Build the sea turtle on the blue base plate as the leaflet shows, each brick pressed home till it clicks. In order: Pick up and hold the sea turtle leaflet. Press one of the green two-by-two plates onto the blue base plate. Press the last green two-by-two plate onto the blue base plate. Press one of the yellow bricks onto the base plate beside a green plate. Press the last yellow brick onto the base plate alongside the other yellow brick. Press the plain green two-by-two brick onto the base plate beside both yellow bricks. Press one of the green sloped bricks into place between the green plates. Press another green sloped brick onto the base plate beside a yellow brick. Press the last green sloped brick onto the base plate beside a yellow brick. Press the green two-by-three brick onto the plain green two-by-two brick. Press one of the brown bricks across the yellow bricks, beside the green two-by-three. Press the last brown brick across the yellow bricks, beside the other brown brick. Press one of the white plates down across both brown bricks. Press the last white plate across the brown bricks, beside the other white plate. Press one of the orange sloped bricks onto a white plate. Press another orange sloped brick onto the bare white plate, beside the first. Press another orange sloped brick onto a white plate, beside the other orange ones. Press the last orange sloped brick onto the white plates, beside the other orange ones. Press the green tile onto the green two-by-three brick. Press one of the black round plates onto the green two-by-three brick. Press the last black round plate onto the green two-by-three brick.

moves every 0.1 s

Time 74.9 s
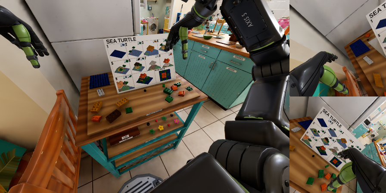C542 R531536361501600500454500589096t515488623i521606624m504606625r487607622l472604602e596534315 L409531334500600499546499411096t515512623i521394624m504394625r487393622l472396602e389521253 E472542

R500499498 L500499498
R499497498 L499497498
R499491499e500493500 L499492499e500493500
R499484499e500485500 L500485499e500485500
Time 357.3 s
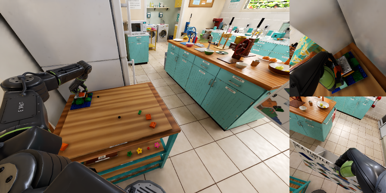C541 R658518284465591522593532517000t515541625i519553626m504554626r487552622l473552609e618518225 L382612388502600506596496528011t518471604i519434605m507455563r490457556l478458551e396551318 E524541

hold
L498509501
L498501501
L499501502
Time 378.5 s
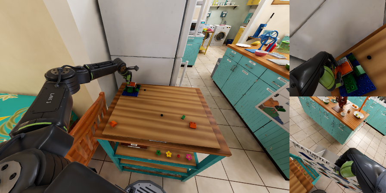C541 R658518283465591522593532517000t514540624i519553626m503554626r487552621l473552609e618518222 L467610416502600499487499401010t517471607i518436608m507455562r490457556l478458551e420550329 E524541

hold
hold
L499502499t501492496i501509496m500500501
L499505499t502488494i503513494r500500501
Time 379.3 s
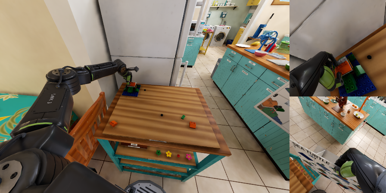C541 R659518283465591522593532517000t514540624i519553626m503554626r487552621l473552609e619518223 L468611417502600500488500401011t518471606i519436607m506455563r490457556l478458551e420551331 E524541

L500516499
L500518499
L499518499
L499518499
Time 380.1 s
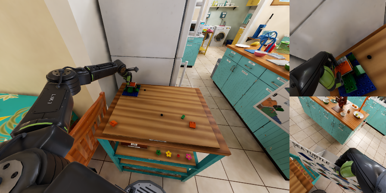C541 R658518283465591522593532517000t514540624i519553626m503554626r487552621l473552609e618518224 L467611417502600500488500401011t518471606i519435607m507455562r490457556l478458551e420552331 E524541

L500497499t500502500i500498500
L501491499
L500481499t500502500
L499475499m500500501r500500501l500500501
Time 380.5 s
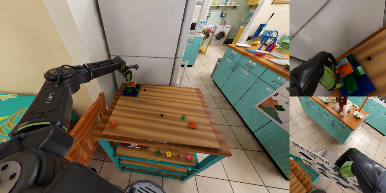C541 R658518283465591522593532517000t514540624i519553626m503554626r487552621l473552609e618518222 L467606416502600499487499401014t517473606i519433607m507455563r490457556l478458551e419550329 E524541

L499482498i499499500m500501506r500502503l501502503
Li499499501m500502507r500503504l501503504
Li499499501m500501507r500501503l500501504
L499500500m500500506r500501506l500500503
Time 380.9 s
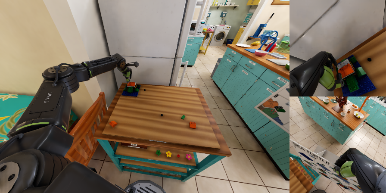C541 R658518283465591522593532517000t514540624i519553626m503554626r487552621l473552609e618518222 L468604416502600499487499401014t518474606i518432607m507457571r490459561l478460556e419548329 E524541

L500499498l500500503
L505498491500499500500r500500504
L512498483500497500500l501500502
L521498473500493499500m500500501r500500501e497493498
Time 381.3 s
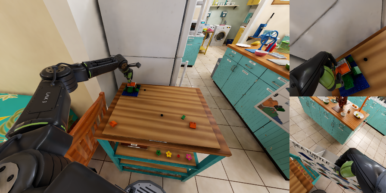C541 R658518282465591522593532517000t514540624i519553626m503554626r487552621l473552609e619518222 L472603412502600499491499400014t518474606i518432608m507457574r490460566l478460559e418548329 E524541

L527498466500489497500l501500501e499491499
L530497462500488497500e501491499
L531498461500488498500e507494502
L531498462500489498500e512494504
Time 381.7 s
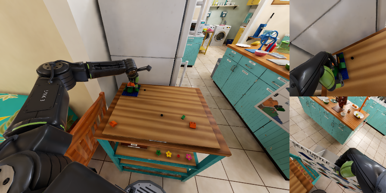C541 R658518283465591522593532517000t514540624i519553626m503554626r487552621l473552609e618518222 L483603398505600500506500400014t518474606i518432608m507457574r490460566l479460559e418544328 E524541

L531497462500489497500
L531497461500489497500
L531498461500489497500
L530499462500490498500e526495507
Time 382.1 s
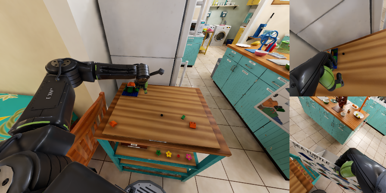C541 R658518283465591522593532517000t514540624i519553626m503554626r487552621l473552609e618518222 L499602379509600503524500403014t518474606i518432608m507457574r490460566l479460559e425542331 E524541

L530498462500490498500e530495507
L529497463500489497500e532495506
L527498466500488497500
L521499472500492498500
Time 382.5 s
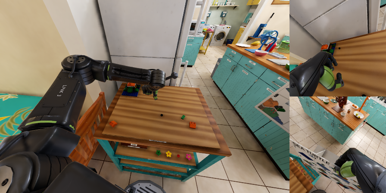C541 R658518283465591522593532517000t514540624i519553626m503554626r487552621l473552609e618518222 L511601364512599505540500408014t518474606i518432608m507457574r490460566l479460559e438540333 E524541

L515499479500496499500
L507499489
hold
hold
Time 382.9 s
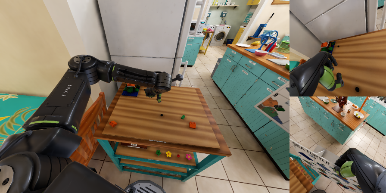C541 R658518283465591522593532517000t514540624i519553626m503554626r487552621l473552609e618518222 L515601360512599506541500409014t518474606i518432608m507457574r490460566l479460559e443540334 E524541

hold
B500500501
B498499508
B494498520
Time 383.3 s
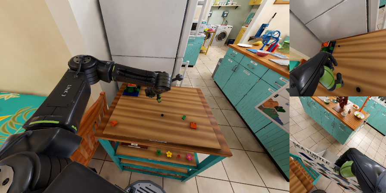C541 R658518283465591522593532517000t514540624i519553626m503554626r487552621l473552609e618518221 L515601360512599506541500409014t518474606i518432608m507457574r490460566l479460559e443540334 E524541

B490496535
B487494548
B484492559
B482491567
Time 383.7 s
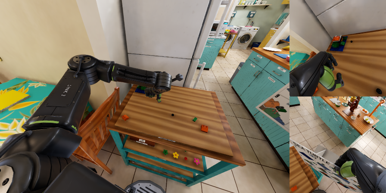C541 R658518282465591522593532517000t514540624i519553626m503554626r487552621l473552609e618518220 L515601360512599506541500409014t518474606i518432608m507457574r490460566l479460559e446540336 E524541

B481491572
B480491573
L499499500 B480491571
B482491566
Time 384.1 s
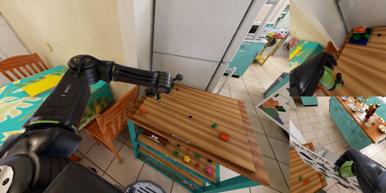C541 R658518283465591522593532517000t514540624i519553626m503554626r487552621l473552609e618518220 L515601360513599506541500409014t518474606i518432608m507457574r490460566l479460559e446540336 E524541

B485492559
B487494549
B490496536
B494497521
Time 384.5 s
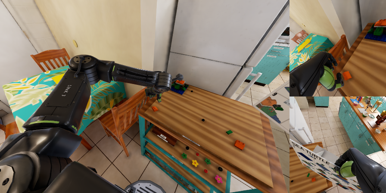C541 R658518283465591522593532517000t514540624i519553626m503554626r487552622l473552609e618518222 L515601360513599506541500409014t518474606i518432608m507457574r490460566l479460559e444540335 E524541

hold
hold
hold
hold
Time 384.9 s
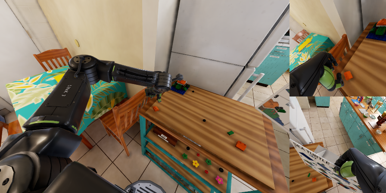C541 R658518283465591522593532517000t514540624i519553626m503554626r487552621l473552609e618518222 L515601360512599506541500409014t518474606i518432608m507457574r490460566l479460559e443540333 E524541

hold
L498507497
L498517495
L499524496
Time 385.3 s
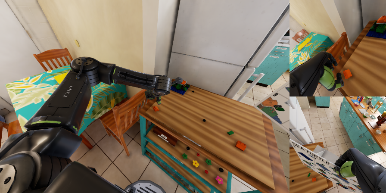C541 R658518283465591522593532517000t514540624i519553626m503554626r487552621l473552609e618518222 L515606359512599506541500409014t518474606i518432608m507457574r490460566l479460559e443542334 E524541

L499525498
L499519500
L498512500
L498505499
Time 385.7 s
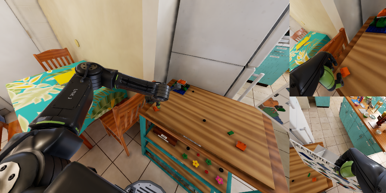C541 R658518283465591522593532517000t514540624i519553626m503554626r487552621l473552609e618518222 L515614359512599506541500409014t518474606i518432608m507457574r490460566l479460559e444547335 E524541

L498501499
hold
hold
L500503501500501499500
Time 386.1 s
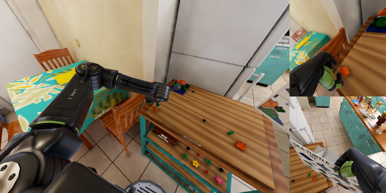C541 R658518283465591522593532517000t514540624i519553626m503554626r487552621l473552609e618518222 L515614359513599506541500409014t518474606i518432608m507457574r490460566l479460559e444548335 E524541

L500508502
L500513502501501500500e503505501
Re500500502 L500515501e505505501
L500513500
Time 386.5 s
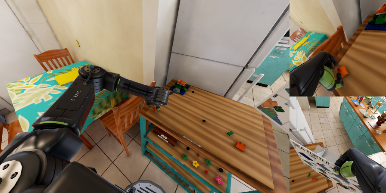C541 R658519283465591522593532517000t514540624i519553626m503554626r487552621l473552609e619518222 L515621360513599506540501408014t518474606i518432608m507457574r490460566l479460559e445550335 E524541

L499512499
L499506499
L498504499
hold
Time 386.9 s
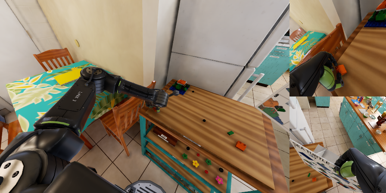C541 R658518283465591522593532517000t514540624i519553626m503554626r487552621l473552609e618518222 L515623360513599506540501408014t518474606i518432608m507457574r490460566l479460559e445552335 E524541

hold
hold
Lt500495500i500505500
hold
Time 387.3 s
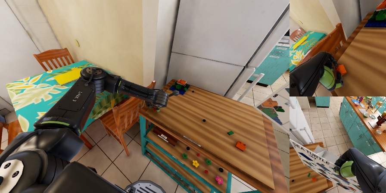C541 R658518283465591522593532517000t514540624i519553626m503554626r487552621l473552609e618518222 L515623360513599506540501408010t518471606i517435608m507457574r490460566l479460559e445552335 E524541

Li500505500
L499500500t500501500i500501499
Lt500499499i501503498m500500498r500500498l500500499
L499500499t500497498i501504497m500500497r500500497l500500497
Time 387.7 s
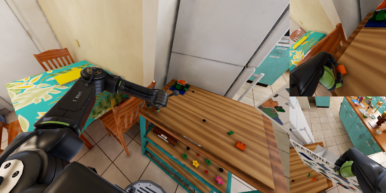C541 R658518283465591522593532517000t514540624i519553626m503554626r487552621l473552609e618518223 L515624360513599506540501408011t517472606i518436607m507457574r490460566l479460559e446552335 E524541

Lm500500497r500500497
L499500499t500496498i500505498m500500497r500500497l501500498
Lm500500497r500500497l501499498
Lm500500497r500500497l501499498
